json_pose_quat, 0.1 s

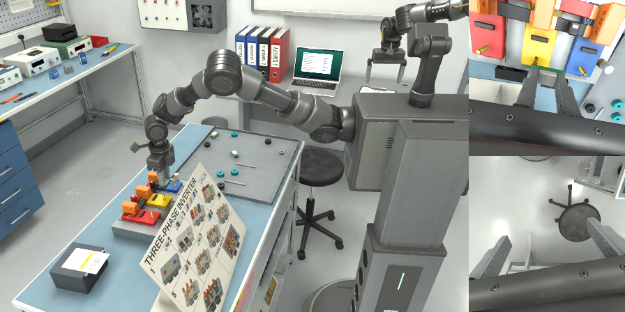R 457 -3 347, 0 0 -100, 0 100 0, 110. L 7 799 146, 0 0 -100, 98 -20 0, 25. Base. Camera -999 424 928, 83 10 -55, 10 -99 -3
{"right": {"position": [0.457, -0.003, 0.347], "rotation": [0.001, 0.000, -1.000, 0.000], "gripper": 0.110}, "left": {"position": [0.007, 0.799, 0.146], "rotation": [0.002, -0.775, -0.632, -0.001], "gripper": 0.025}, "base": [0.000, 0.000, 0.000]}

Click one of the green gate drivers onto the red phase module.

{"right": {"position": [0.457, -0.003, 0.348], "rotation": [0.000, 0.000, -1.000, 0.000]}, "left": {"position": [-0.051, 0.832, 0.144], "rotation": [0.005, -0.774, -0.633, -0.001], "gripper": 0.000}}
